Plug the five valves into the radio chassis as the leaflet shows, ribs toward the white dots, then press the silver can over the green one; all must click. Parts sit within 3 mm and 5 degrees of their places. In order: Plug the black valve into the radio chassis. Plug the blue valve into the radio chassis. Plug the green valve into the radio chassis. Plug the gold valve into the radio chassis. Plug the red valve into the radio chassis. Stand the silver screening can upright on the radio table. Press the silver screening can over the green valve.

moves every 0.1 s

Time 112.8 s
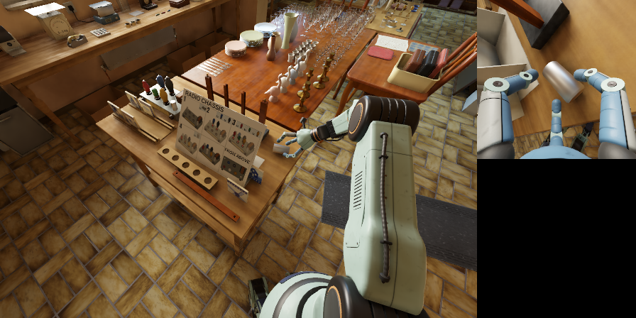C554 R556682397434572522568569477066t500459646i535520646m465521646e576573326

R500515500t500499500i502501500m499501500
R500509500
hold
hold
hold
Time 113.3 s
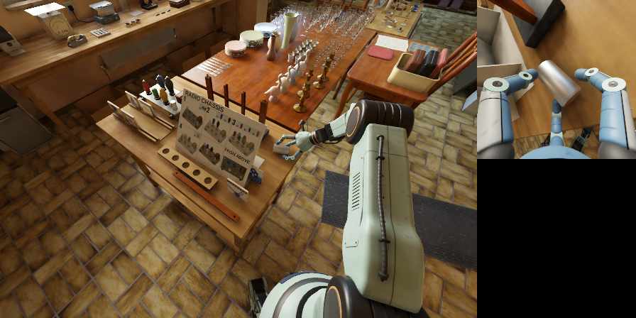C554 R556685397434572522568569477067t500458646i536521646m464521646e576576327

hold
Rt500505500i496498500m504497500
hold
hold
Rt500504500i496498500m504498500
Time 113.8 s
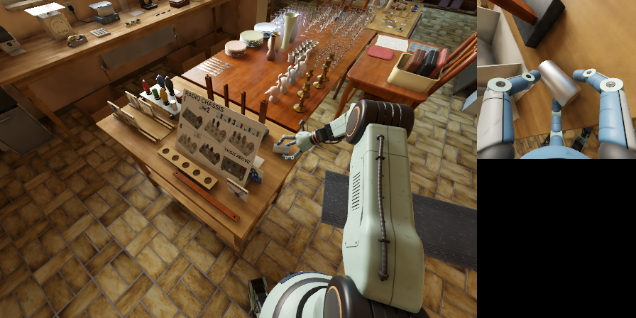C554 R556685397434572522568569477059t500463646i533519646m468518646e576576327

Rt500504500i496498500m504498500
Rt500504500i496498500
Rt500504500i496498500m503498500
Rt500504500i496498500m503498500
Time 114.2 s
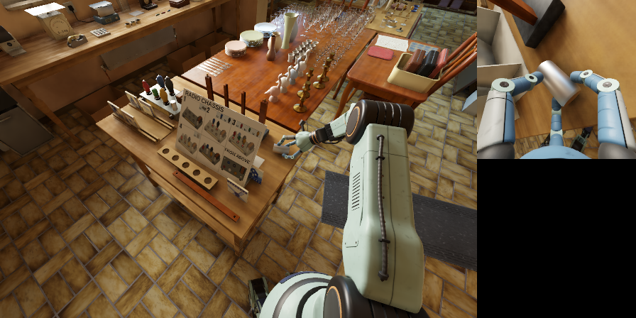C554 R556685397434572522568569477049t500468646i529517646m471516646e576576327

Rt500504500i496498500m504498500
Rt500504500i501500500m499501500
Rt500504500i501501500
Rt500504500m499501500
Rt500504500
Rt500504500
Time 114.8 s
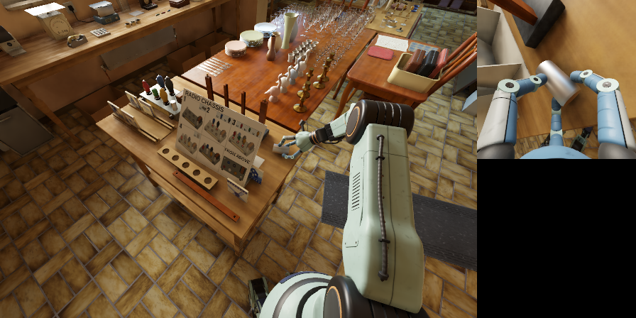C554 R556685397434572522568569477045t500475647i529517647m471517646e576576327

Rt500502499i496498499m504498499
Rt500504498i492495498m508496498
Rt500505498i492495498m508496498
Rt500506498i492496498m508496498
Rt500506498i491496497m508496497
Rt500506498i490495497m510495497
Rt500507497i489494496m511494496
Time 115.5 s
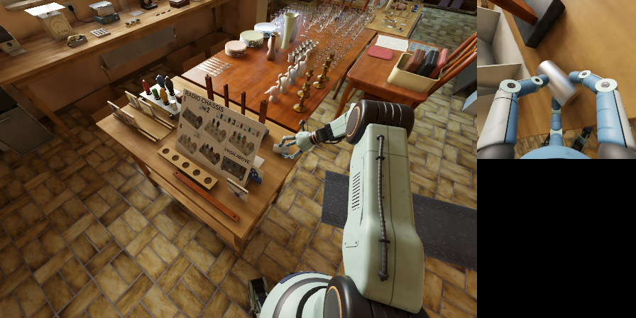C554 R556685397434572522568569477041t500477646i527515646m473515646e576576327

R500496500t500508497i488494496m512494496
R500488500i486494495m513494496
R500480500t500507497i485494494m514494495
R500474500t500505498i483494494m516495494
